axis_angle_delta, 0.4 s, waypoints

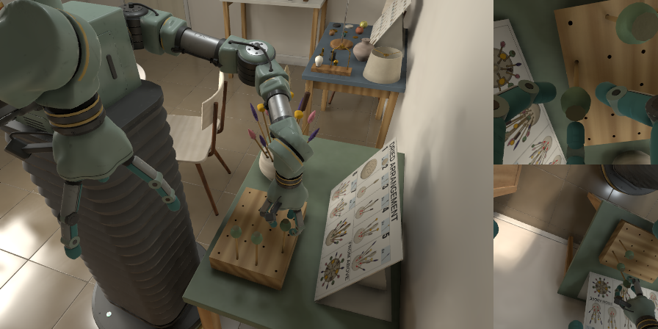R 432 -283 497, 0 0 -100, 0 100 0, 142, tips 0 -82 147, 71 41 147, -71 41 147. L 584 33 185, 0 0 -100, -89 -45 0, 42, tips 0 29 147, 25 -14 147, -25 -14 147. Base. Camera 761 -485 862, -36 66 -66, 89 45 -4

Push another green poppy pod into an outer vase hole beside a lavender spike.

right position: 0.0 0.0 0.0
left position: 0.0 0.0 -0.6; rotation: -0.18 -0.56 -0.81 0.1; gripper: 3.3; thumb: 0.0 -0.5 0.0; index: -0.4 0.2 0.0; middle: 0.4 0.2 0.0
